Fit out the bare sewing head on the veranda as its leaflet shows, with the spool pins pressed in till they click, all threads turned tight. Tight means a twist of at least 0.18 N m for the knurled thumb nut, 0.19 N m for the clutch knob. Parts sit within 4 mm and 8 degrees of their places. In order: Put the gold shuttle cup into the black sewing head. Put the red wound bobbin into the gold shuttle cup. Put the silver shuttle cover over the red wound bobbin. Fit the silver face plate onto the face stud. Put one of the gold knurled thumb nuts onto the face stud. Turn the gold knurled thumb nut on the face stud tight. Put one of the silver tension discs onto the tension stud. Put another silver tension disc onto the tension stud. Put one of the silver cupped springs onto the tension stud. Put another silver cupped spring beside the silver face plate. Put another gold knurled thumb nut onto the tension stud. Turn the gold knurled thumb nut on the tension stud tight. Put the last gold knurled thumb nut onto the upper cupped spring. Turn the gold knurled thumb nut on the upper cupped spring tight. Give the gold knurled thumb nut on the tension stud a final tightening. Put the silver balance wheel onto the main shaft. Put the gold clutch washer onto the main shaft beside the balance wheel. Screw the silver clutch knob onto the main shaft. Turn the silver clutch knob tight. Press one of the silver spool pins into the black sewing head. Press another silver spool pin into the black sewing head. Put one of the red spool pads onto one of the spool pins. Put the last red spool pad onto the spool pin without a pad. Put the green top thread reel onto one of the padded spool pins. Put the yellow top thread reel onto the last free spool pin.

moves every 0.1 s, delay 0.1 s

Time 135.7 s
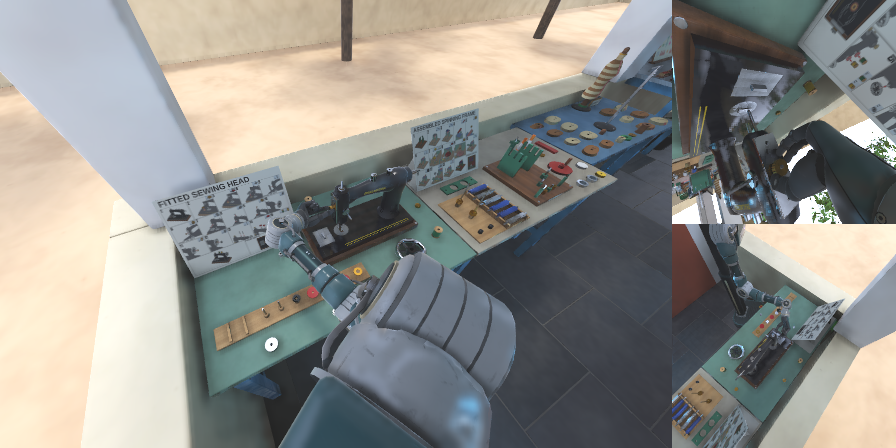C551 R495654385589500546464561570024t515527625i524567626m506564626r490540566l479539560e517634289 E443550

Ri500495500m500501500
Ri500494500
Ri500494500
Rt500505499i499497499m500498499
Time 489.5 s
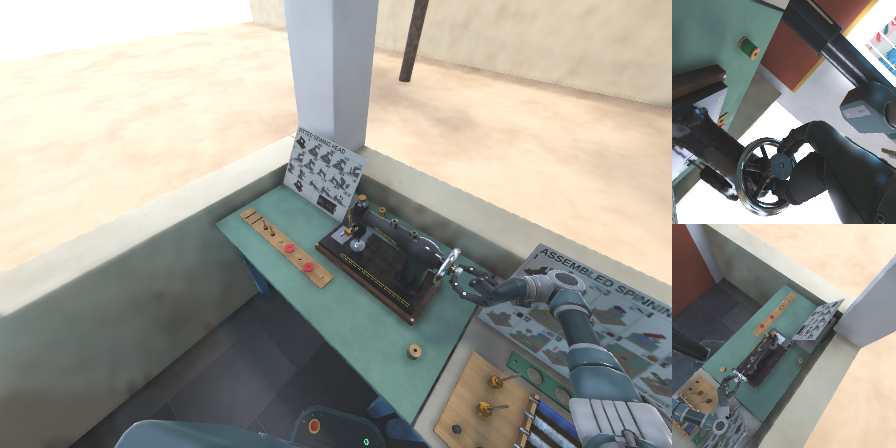C549 R584644323426503567433510426034t515521624i523571625m506570625r490542558l478541552e602611241 E513549

Rt501507499i500498500m500497499r500499503
R498499499t501511498i500495499m500495499r500500501l500500501
Rt501516497i499493498m500493498r500501498l500501499
Rt501514497m500494498l500501498
R498500499501500500500t501509499i499496500m500496499r500500499l500500499
R499500498503500500500t500502500i500499500m500499500r500499501l500499501
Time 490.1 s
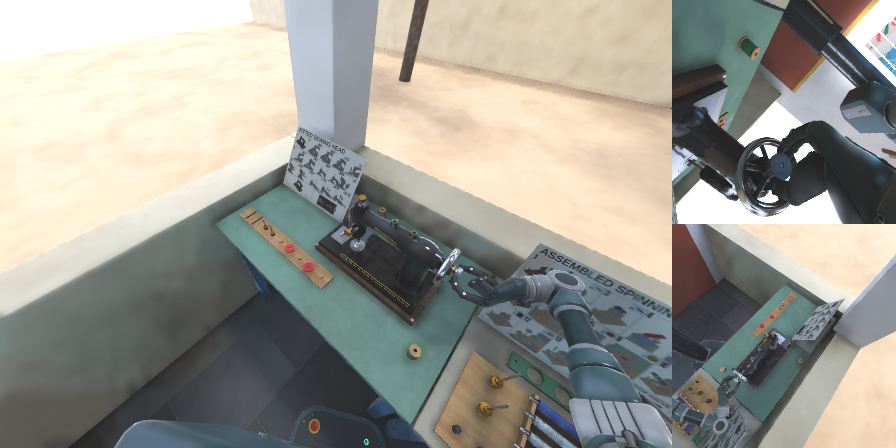C549 R584644323426503567433510426033t515522624i524570625m506570625r490542558l478541553e602611241 E513549

R499500498507500498500t500499500i500501500m500501500
R499500499514500490500t500499500i500502500m500502500r500500501e507497491
R500500499521500481500t500498500i500503500m500503500r500500501
R500499498531500471500t500498500i500503500m500503500
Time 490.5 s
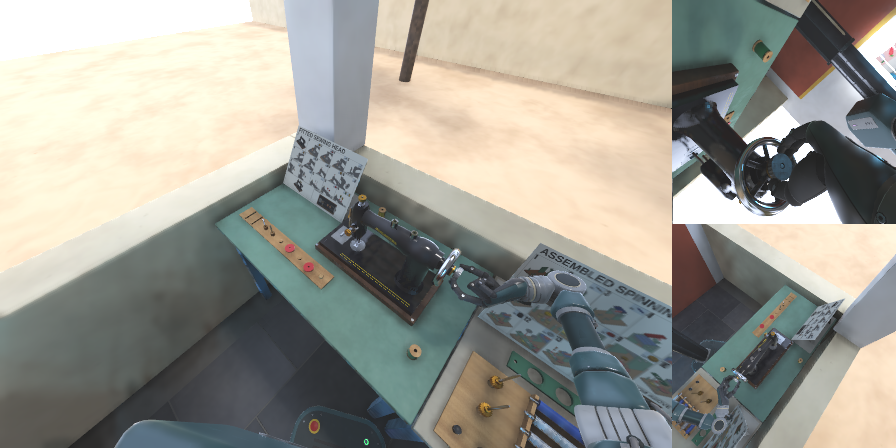C549 R584644323426500567435527429037t515520625i524571625m506572625r490542560l478540554e603611239 E513549

R499499498538500464500t500495500i500505500m500505500r500500502l501500502
R499498498541500461500t500497500r500499503l501499502
R499498499542500461500i500503500m500503500r500498503l501499504
R499499500542500461500r500499503
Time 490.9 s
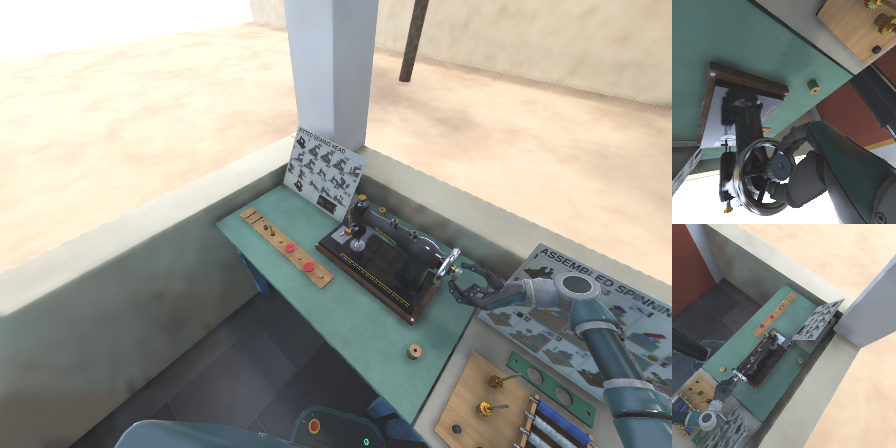C549 R585644323426500567470590467046t515516625i524577625m506577625r490540563l479539557e608609218 E513549

R499499500542500461500i500501500
R499499499542501461500r500500502l500500502
R499499499542501461500l500500501
R499499499540501463500
